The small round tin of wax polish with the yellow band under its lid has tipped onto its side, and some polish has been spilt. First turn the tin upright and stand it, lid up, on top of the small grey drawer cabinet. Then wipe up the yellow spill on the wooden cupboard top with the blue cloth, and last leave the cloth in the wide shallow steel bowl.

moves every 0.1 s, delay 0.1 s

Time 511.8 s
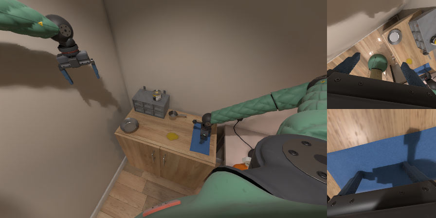C546 R575713375500600500529500596100e658570337 L401586378500600500590500544110e355479270

R500500499500500500490
R500501499500500500490
R499501499500500500490
R499500498500500500490
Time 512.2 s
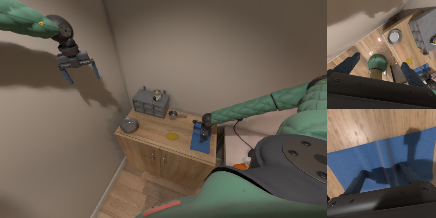C546 R575714375500600500529500596081e658570338 L401586378500600500590500544110e356479270

R500501498500500500490
R500501499500500500490
R500500499500500500490
R500501498500500500490
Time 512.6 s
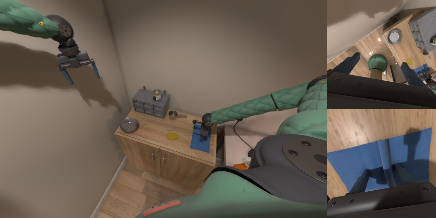C546 R575714375500600500529500596061e658570338 L401586378500600500590500544110e356479270

R500501498500500500490
R500500498500500500490
R500501499500500500490
R500501499500500500490
